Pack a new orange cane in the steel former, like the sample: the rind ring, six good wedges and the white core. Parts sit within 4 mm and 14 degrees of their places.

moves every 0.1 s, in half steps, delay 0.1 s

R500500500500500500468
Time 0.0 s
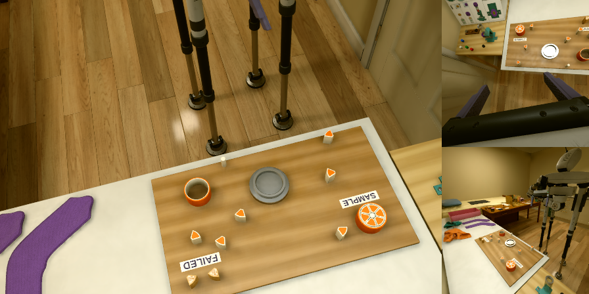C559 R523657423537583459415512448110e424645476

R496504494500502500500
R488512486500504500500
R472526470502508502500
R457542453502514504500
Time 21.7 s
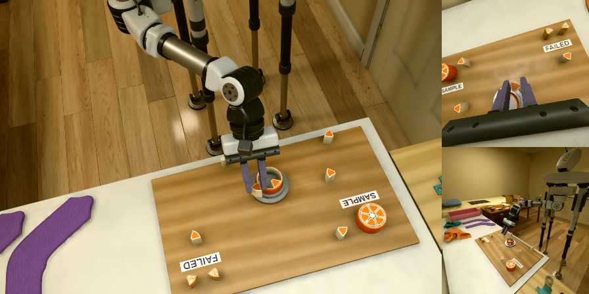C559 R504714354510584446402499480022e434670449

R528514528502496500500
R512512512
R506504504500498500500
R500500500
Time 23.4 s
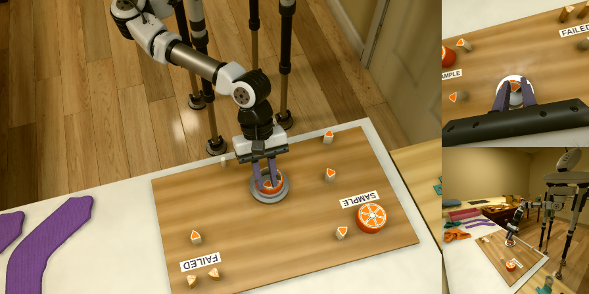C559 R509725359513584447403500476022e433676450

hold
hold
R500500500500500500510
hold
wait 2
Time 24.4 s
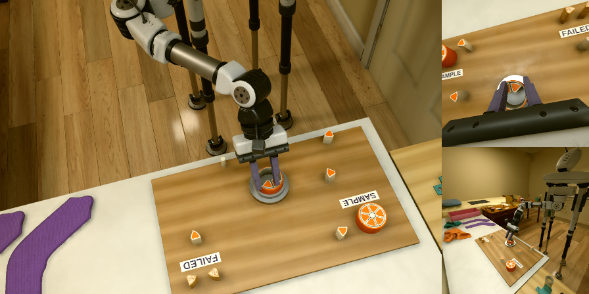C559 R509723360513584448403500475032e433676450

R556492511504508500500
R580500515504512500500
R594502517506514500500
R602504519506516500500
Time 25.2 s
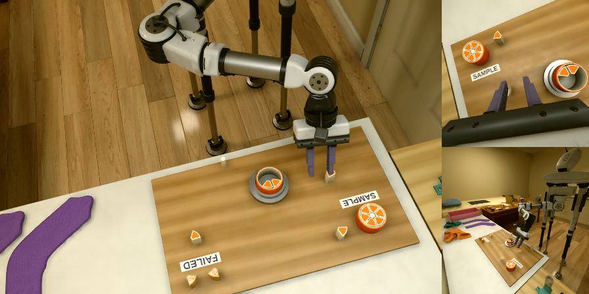C559 R541723366504587451400500492032e453674428

R532516506
hold
R504504500
R500500500
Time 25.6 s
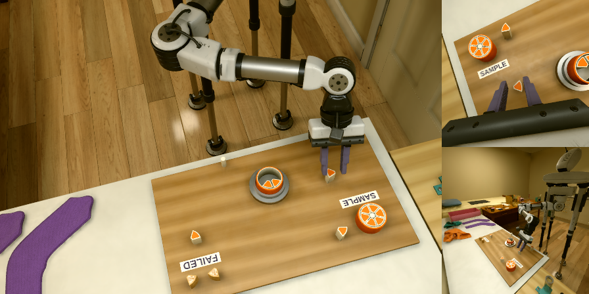C559 R547725367502588453400500495032e460675423

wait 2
R498506500
R498514500
R498518500
R498518500
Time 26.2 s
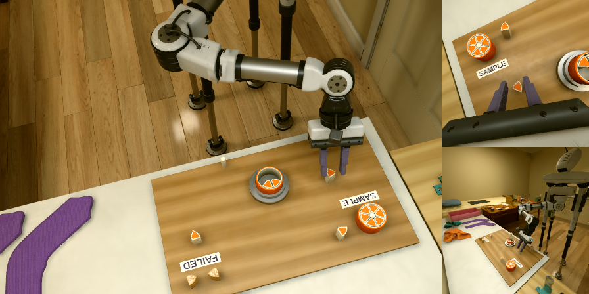C559 R546727367502588453400500495032e459676424

hold
hold
R500500500
R500500500500500500485
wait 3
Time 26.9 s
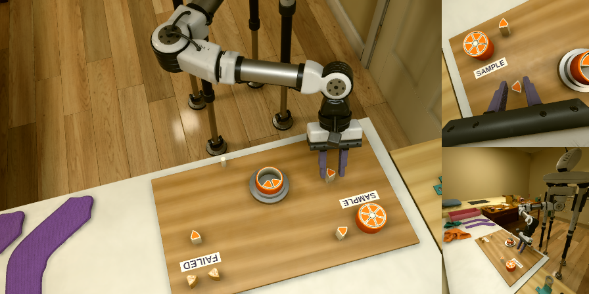C559 R546729367502588453400500495032e459677424

hold
hold
R500494500
R500482500500500500497
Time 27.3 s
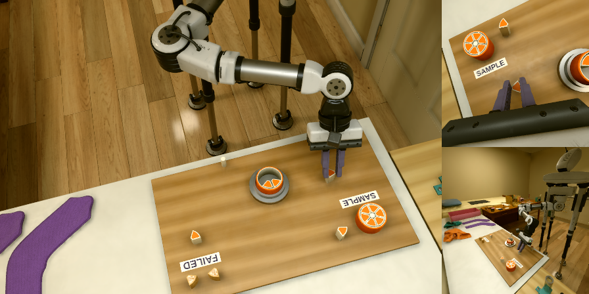C559 R546729367502588453400500495019e459677424

R500462500
R498440500
R484434498
R464446498500498500500
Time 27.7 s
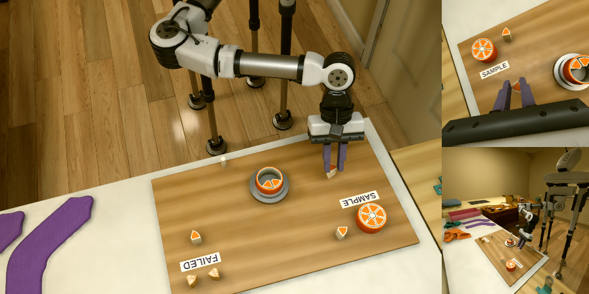C559 R546720367502588453400500495019e459674424

R436466495500494500500
R412484493500492500500
R396496491500492500500
R392500491500492500500
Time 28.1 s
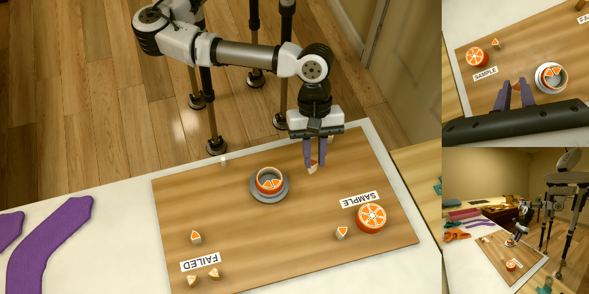C559 R532714366504588452400500491019e450670430

R396502491500492500500
R404502491500492500500
R424506493502494500500
R452510495500496500500
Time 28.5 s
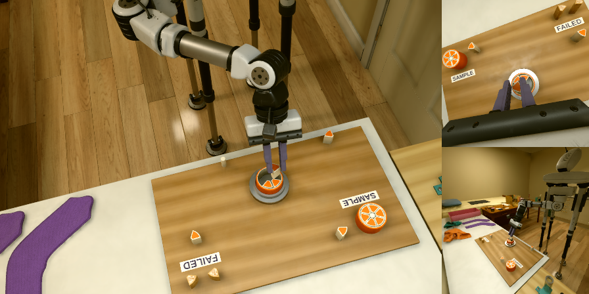C559 R512714364507588453401500486019e437672444

R476512498
hold
R498502500
hold
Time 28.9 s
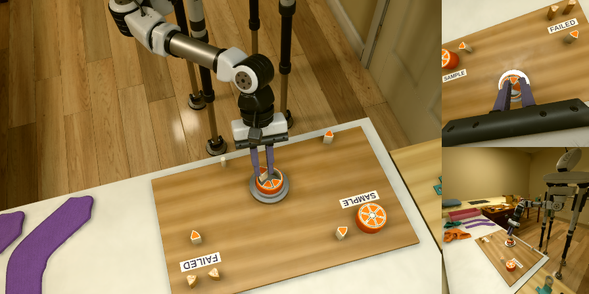C559 R507716364507588453401500484019e434673449

hold
R500504500500500500496
R500510500500502500509
R500514500
R500518500500500500500
R500526498500496500500
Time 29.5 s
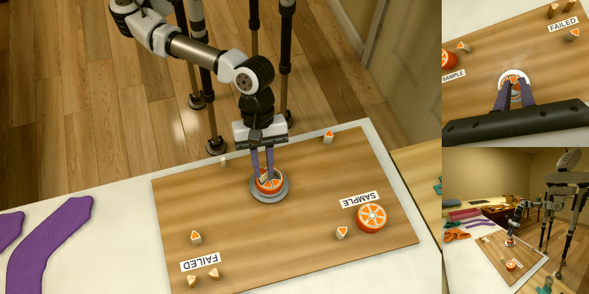C559 R507718364507588453401500485019e434674449

R500532496500492500500
R500530496500484500500
R498524494500480500500
R498512496500486500500
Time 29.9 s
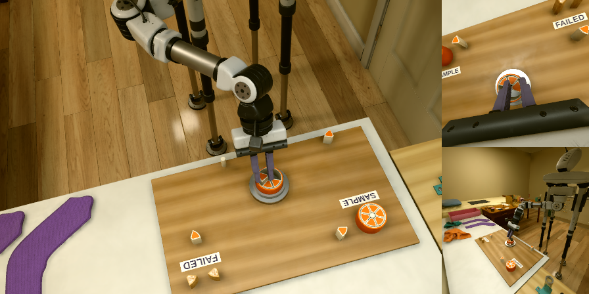C559 R507723363510588453402500479019e434677450

R498504498500494500500
R500500500
hold
hold
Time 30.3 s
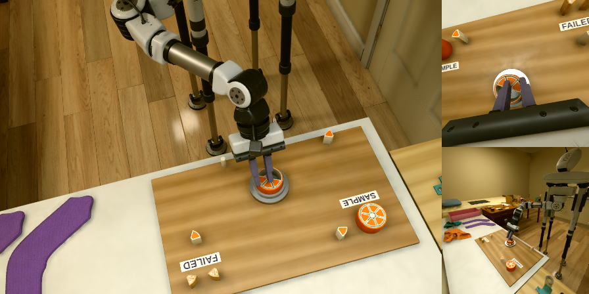C559 R507725362513588454404500473019e433678451

R500500500500500500512
hold
hold
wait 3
R502494498
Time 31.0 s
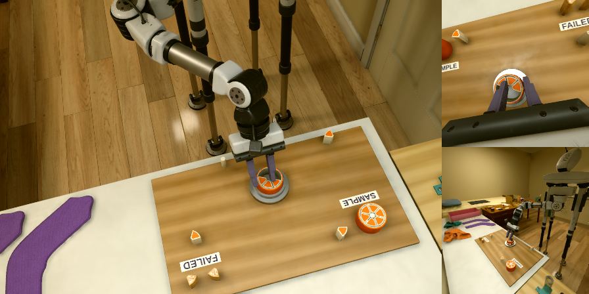C559 R507725362513588454404500473031e433678451

R504484496500502500500
R514482488500508500503
R530488478498518500500
R546496465498526502500
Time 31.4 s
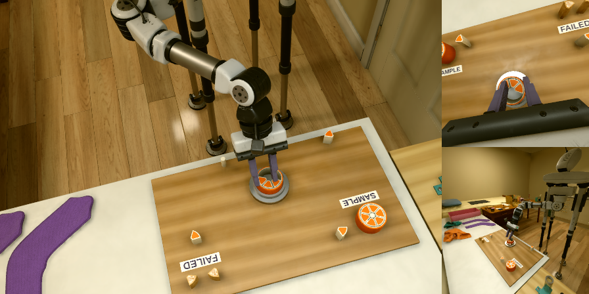C559 R508722361512588454403500475031e434676449

R559500455498534502500
R567502449496538502503
R569502449496540502500
R569500449496540502500
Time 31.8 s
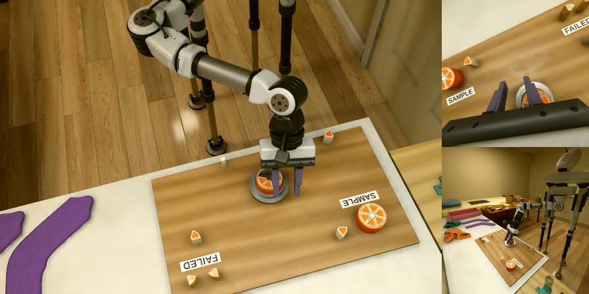C559 R521722352499587451400499500034e446675435

R569500449496540500500
R569502449494540500500
R569502449494540500500
R567502451494538502500
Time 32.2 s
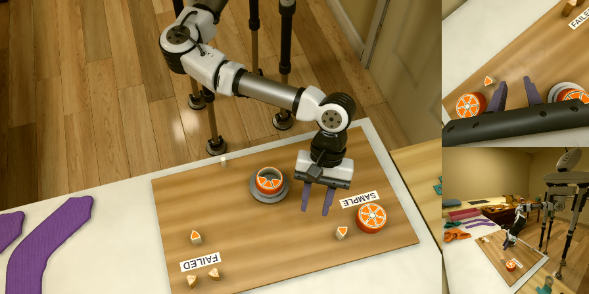C559 R535723341484586451404499529034e465675420

R563502455496536502500
R548508465496528500500
R530514478498518500500
R512516490498508500500
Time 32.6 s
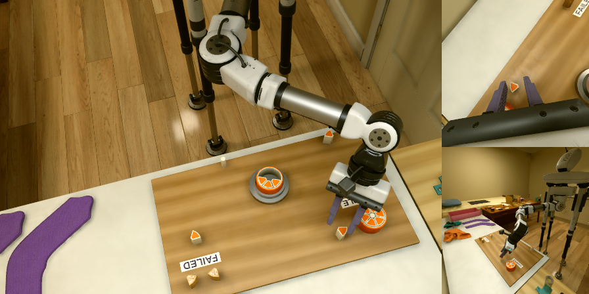C559 R546724333473585454413499550034e486674411

R504508496
hold
hold
hold
R500506500
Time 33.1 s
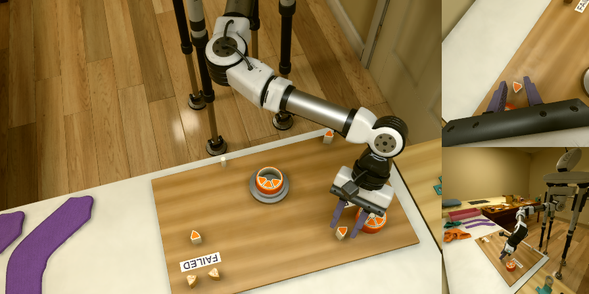C559 R547725332472584454414500551034e489675411

R498514500
R498518500
R498516500
R500510500
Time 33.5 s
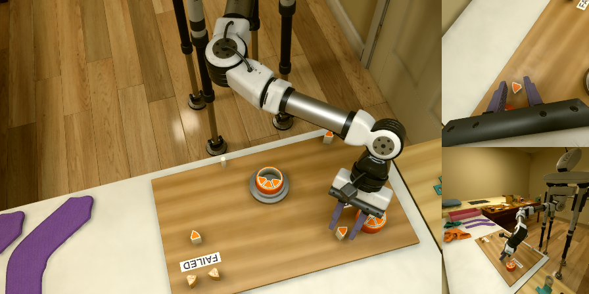C559 R547727332472584454414500551034e489676411

hold
hold
R500500502500500500482
hold
hold
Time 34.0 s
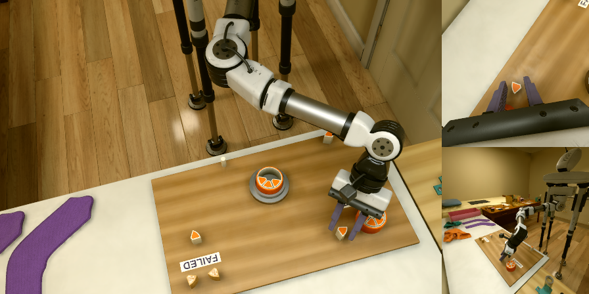C559 R547729332472584454414500551034e489677411

hold
hold
hold
R500498500
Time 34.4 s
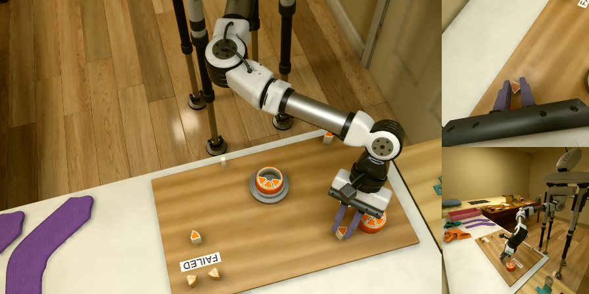C559 R547729333472584454414500551019e489677411

R500486500
R500468500
R498442502
R494428506500496500500
